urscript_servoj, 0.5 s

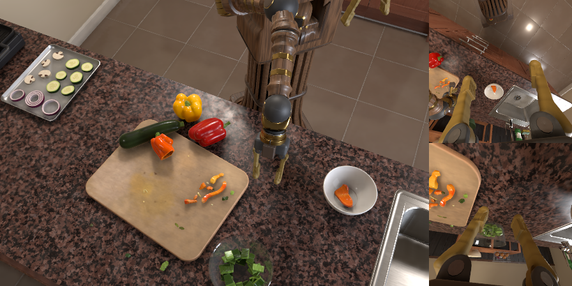R joints 126 -11 -35 67 35 -45 12, 656 -359 107, 38 -22 -90, 62 78 7, 45. L joints 153 -15 32 39 -3 -110 34, 433 -8 382, 0 0 -100, 0 100 0, 100. Torso joints 348. Camera 1108 -636 1123, -50 14 -85, 33 94 -3
servoj([2.2071, -0.1929, -0.6096, 1.1676, 0.6090, -0.7785, 0.2155]) # right
rq_move(141) # right
servoj([2.6658, -0.2626, 0.5541, 0.6825, -0.0584, -1.9126, 0.5869]) # left
rq_move(0) # left
set_torso([0.348])

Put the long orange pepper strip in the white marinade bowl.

servoj([2.1694, -0.1053, -0.7391, 1.2099, 0.5626, -0.8119, 0.3499]) # right
servoj([2.6657, -0.2626, 0.5539, 0.6816, -0.0588, -1.9130, 0.5865]) # left
